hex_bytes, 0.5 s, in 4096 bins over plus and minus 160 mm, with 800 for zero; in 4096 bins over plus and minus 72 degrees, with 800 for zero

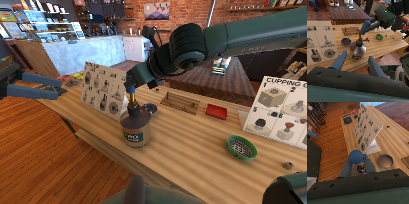R -73 157 320, -66 58 48, 60 1 80, 32. L -267 136 241, 74 52 42, 49 0 -87, 64. Base. Head -8 37. Camera 472, 0 60 80, 100 0 0

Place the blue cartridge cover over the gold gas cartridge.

7318038978007F87FFCD78008008008008008006A9800800800800800
